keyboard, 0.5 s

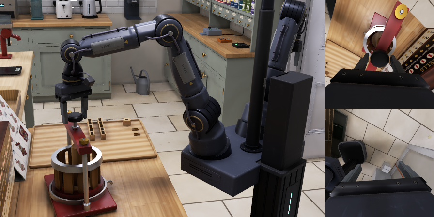R 638 538 2044, 0 100 0, 73 0 68, 110. L -279 544 1322, 0 100 0, -74 0 -68, 63. Base. Camera 1704, 1 36 93, 100 -3 0

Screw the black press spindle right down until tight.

L> d1 x40
